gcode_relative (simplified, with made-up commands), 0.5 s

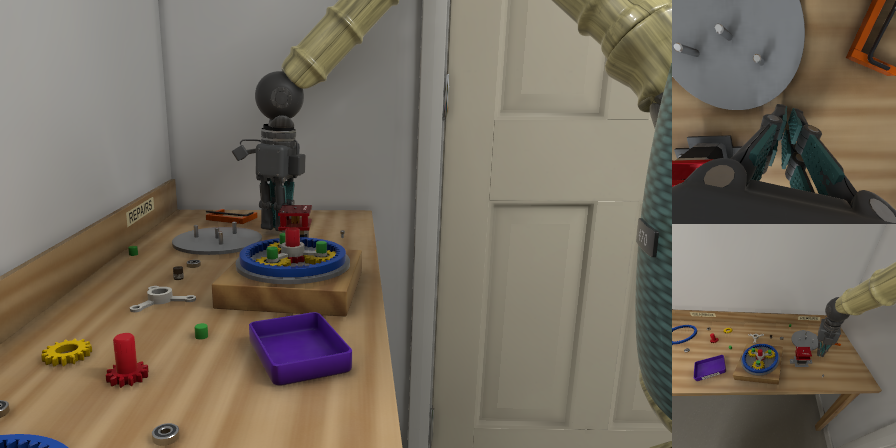R 735 -363 28, 6 -1 -100, -12 -99 0, 7. Camera 392 642 295, 21 -94 -25, -98 -22 0

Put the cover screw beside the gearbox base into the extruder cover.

G91 G1 X-2.8 Y8.1 Z66.9 A0.0 B0.4 C5.2 S0.0
